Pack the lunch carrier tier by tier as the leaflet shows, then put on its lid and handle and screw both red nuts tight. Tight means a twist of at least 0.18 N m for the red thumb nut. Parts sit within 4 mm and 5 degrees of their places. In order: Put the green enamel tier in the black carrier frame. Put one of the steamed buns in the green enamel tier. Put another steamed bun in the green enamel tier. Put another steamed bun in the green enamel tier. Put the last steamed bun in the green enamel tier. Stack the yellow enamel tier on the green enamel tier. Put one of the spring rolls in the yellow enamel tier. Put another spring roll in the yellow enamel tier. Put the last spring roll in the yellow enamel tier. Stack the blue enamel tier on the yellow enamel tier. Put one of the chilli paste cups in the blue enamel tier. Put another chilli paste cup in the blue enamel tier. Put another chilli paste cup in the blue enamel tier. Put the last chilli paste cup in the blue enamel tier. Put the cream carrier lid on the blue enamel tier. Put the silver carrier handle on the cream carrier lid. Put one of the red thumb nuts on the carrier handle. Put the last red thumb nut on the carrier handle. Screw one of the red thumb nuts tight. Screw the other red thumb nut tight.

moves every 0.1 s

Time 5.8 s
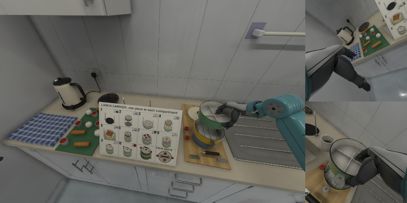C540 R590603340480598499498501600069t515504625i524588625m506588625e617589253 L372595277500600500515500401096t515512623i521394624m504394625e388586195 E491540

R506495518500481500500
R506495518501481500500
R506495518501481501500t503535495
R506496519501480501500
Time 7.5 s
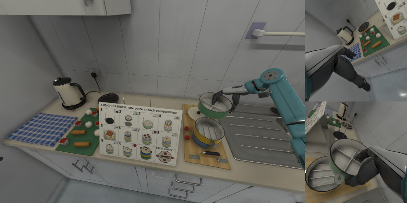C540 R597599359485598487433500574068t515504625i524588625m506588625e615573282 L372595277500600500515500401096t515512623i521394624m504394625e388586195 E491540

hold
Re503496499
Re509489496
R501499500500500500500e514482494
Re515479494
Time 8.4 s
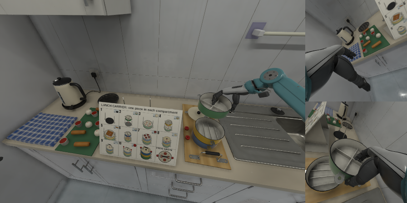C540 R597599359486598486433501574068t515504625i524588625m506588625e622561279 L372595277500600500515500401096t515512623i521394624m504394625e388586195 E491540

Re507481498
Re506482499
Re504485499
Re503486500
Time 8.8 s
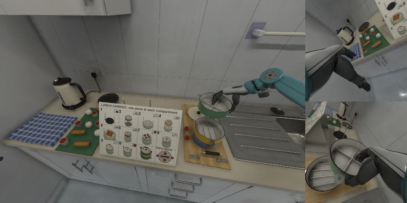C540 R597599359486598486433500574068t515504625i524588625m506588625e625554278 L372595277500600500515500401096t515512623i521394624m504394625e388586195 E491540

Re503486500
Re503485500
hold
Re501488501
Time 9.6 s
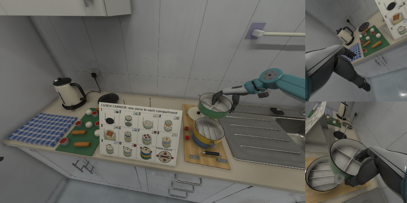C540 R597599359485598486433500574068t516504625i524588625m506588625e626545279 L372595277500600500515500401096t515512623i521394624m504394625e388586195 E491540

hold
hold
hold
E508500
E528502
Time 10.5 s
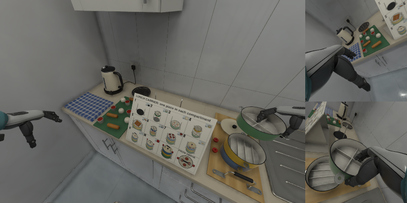C541 R639599312481598493467500594068t516504625i524588625m506588625e635545227 L400595324500600500476500403096t515512623i521394624m504394625e383586242 E513542

E653509
E662509
E663509
E655509
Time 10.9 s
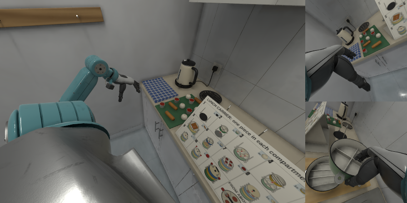C543 R659598205481598507535500594068t516504625i524588625m506588625e601544143 L483594367500600500419500441096t515512623i521394624m504394625e418585316 E553544

E640508
E618507
E590505
E558503
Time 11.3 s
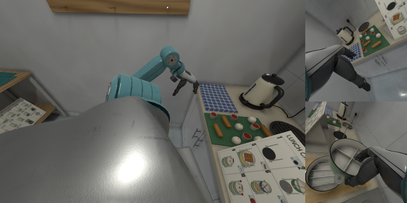C545 R627598133487598515575500566068t516504625i524588625m506588625e547544107 L551594360500600500401500487096t515512623i521394624m504394625e468584346 E582546

hold
hold
hold
hold
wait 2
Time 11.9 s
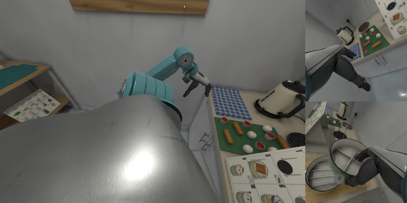C545 R620598125488598516580500560068t516504625i524588625m506588625e538544104 L559594356500600500400500494096t515512623i521394624m504394625e476584348 E586546

hold
E494500
E479499
E455498
E429496
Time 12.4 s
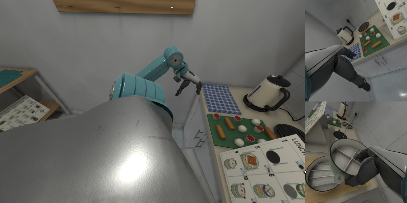C545 R631598139486598514573500569068t516504625i524588625m506588625e552544109 L545594362500600500402500483096t515512623i521394624m504394625e463584345 E579545

E402494
E379492
E359491
E343490
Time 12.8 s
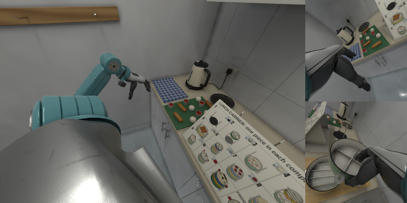C543 R661598217481598505528500596068t516504625i524588625m506588625e607545151 L473594366500600500424500435096t515512623i521394624m504394625e412585309 E549543

E332490
E325489
E325489
E329489
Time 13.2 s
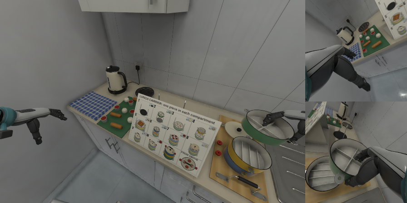C540 R627599329482598491454500589068t516504625i524588625m506588625e634545245 L389595309500600500489500401096t515512623i521394624m504394625e383586226 E506541

E339490
E354491
E373492
E396494
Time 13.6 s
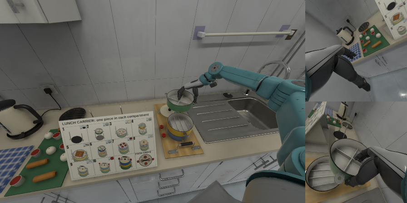C538 R546600384491598482411500545068t516504625i524588625m506588625e601546319 L364596228500600500549500413096t515512623i521394624m504394625e408587157 E470539

E422495
E451497
hold
hold
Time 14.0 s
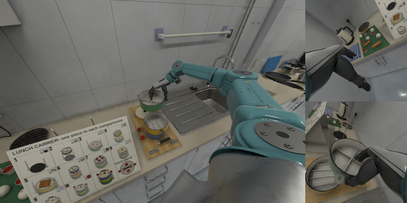C537 R511600390495598481403500525068t516504625i524588625m506588625e579546339 L368596198500600500567500426096t515512623i521394624m504394625e426587138 E457538

hold
hold
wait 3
B500500503
B501498512
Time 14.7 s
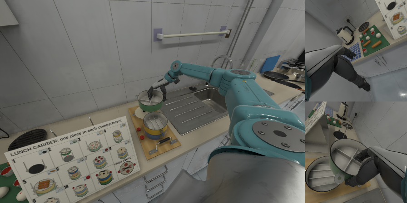C537 R510600390495598481403500524068t515504625i524588625m506588625e579546339 L368596197500600500567500426096t515512623i521394624m504394625e426587138 E457538

B502496523
B502495535
B503494546
B504493555
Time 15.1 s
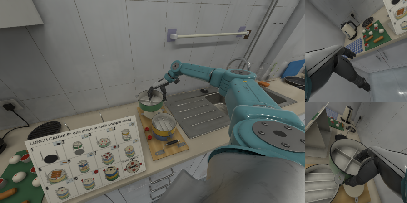C537 R510600390495598481403500524068t516504625i524588625m506588625e581546337 L368596197500600500567500426096t515512623i521394624m504394625e425587139 E457538

B504491563
R500500500 B504490569
B505490574
B506490577
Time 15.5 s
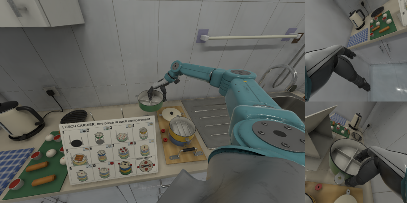C537 R510600390495598481403500524068t516504625i524588625m506588625e581546337 L368596197500600500567500426096t515512623i521394624m504394625e424587140 E457538

B506490578
B505489577
B505490574
B505490570
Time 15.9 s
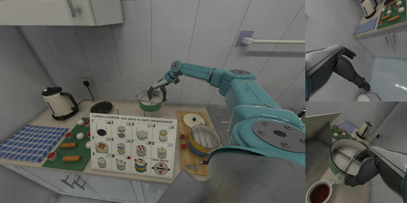C537 R510600390495598480403500524068t516504625i524588625m506588625e581546337 L368596197500600500567500426096t515512623i521394624m504394625e424587139 E457538

B505491564
B504492556
B503494547
B502495537
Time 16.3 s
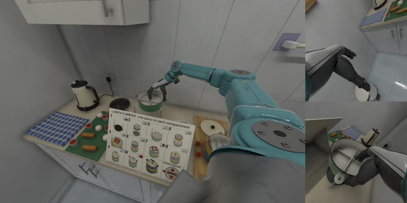C537 R510600390496598480403500524068t516504625i524588625m506588625e580546338 L368596197500600500567500426096t515512623i521394624m504394625e426587139 E457538

B501497526
B501498515
hold
hold
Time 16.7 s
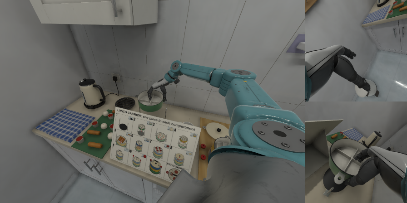C537 R510600390495598481403500524068t516504625i524588625m506588625e578546339 L368596197500600500567500426096t515512623i521394624m504394625e427587138 E457538

hold
hold
hold
R504505499497499501500
R507512499495499502500
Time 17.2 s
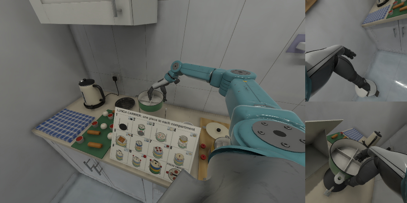C537 R511601390495598479403500524068t516504625i524588625m506588625e578547339 L368596197500600500567500426096t515512623i521394624m504394625e427587138 E457538

R506519499496499502500
R503521500498499501500
R501520499
R500516499499500500500
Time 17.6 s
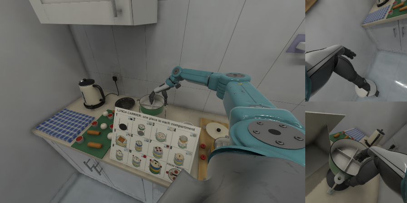C537 R512609389494597475403500523068t516504625i524588625m506588625e577550340 L368596197500600500567500426096t515512623i521394624m504394625e427587138 E457538

R501509500
hold
hold
hold
R499503500
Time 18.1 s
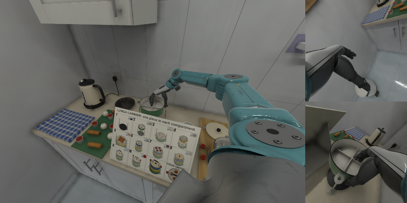C537 R513612389494597475403500523068t516504625i524588625m506588625e576551340 L368596197500600500567500426096t515512623i521394624m504394625e427587138 E457538

R499506500501500501500
hold
R501501500
R500501500
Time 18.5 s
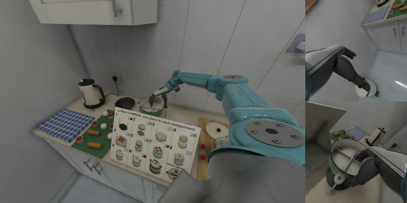C537 R512614389494597476403499523068t516504625i524588625m506588625e576552340 L368596197500600500567500426096t515512623i521394624m504394625e427587138 E457538

R500504500
R500505500
R500504500
R500502500
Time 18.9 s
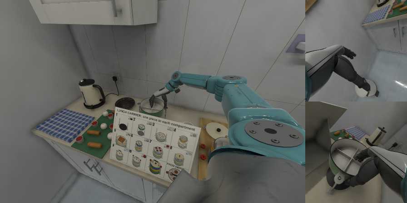C537 R513616389494597476403499523068t516504625i524588625m506588625e576552340 L368596197500600500567500426096t515512623i521394624m504394625e427587138 E457538

hold
hold
hold
R500506499499500500500
R500513499
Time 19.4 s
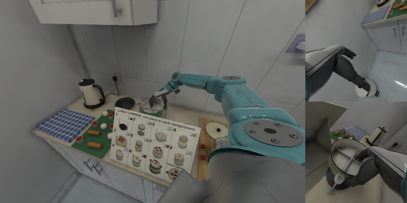C537 R513617389494597476403499523068t516504625i524588625m506588625e575553340 L368596197500600500567500426096t515512623i521394624m504394625e427587138 E457538

R500515499
R500511500
R500506500
hold
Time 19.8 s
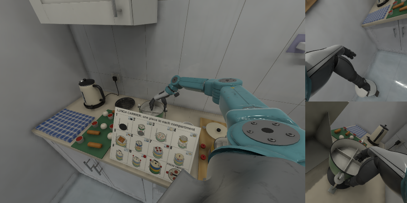C537 R513622389494597475403500523068t516504625i524588625m506588625e574555340 L368596197500600500567500426096t515512623i521394624m504394625e427587138 E457538

hold
hold
R500508500
R500518500
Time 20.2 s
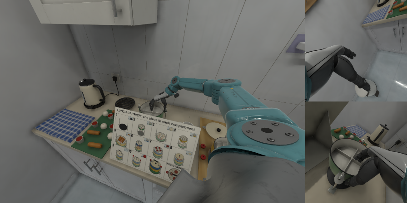C537 R513625389494597475403500523068t516504625i524588625m506588625e573556340 L368596197500600500567500426096t515512623i521394624m504394625e427587138 E457538

R500526500
R500529500
R500532500
R500533500e483515501
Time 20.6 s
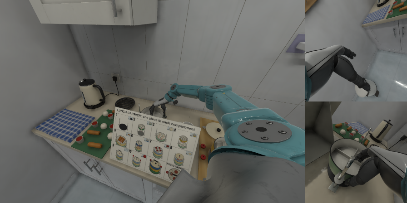C537 R513637389494597475403500523068t516504625i524588625m506588625e568562340 L368596197500600500567500426096t515512623i521394624m504394625e427587138 E457538

R500531500
R500527500
R500521499
R500514500
